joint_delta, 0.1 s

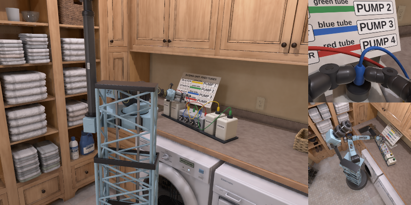R joints -49 98 -81 102 -111 -6 -59, 859 -235 1168, 52 -83 -21, -85 -53 0, 9, tips 0 -17 158, 30 94 176, 0 15 160, -30 94 177. Torso joints 724. Base. Camera -1172 -322 1669, 95 16 -27, 18 -98 2

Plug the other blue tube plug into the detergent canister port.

R501513501495503496507491t500515491i500500500m500475484r500500500 B500500500
